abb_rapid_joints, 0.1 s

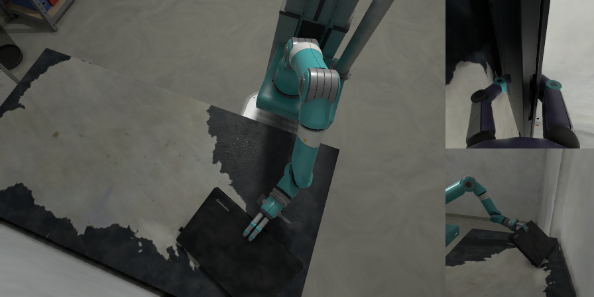R joints -16 49 99 -150 61 140, 663 37 109, 91 -34 -23, 22 -8 97, 13, tips 0 -19 122, 10 9 122, -10 9 123. Torso joints 425. Camera 768 -6 979, -35 -13 -93, -37 93 0
MoveAbsJ [-15.9,48.6,99.5,-149.9,61.0,140.3], vmax, fine, tool0;
g_MoveTo 13.1;
Set_thumb [0.0,-18.9,122.0];
Set_index [9.7,8.7,122.5];
Set_middle [-9.7,8.6,122.6];
Set_torso [424.8];

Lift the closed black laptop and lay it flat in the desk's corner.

MoveAbsJ [-16.7,49.3,101.5,-148.4,59.6,142.0], vmax, fine, tool0;
g_MoveTo 0.0;
Set_thumb [0.0,7.5,110.2];
Set_index [9.7,-6.8,114.1];
Set_middle [-9.7,-6.0,115.3];
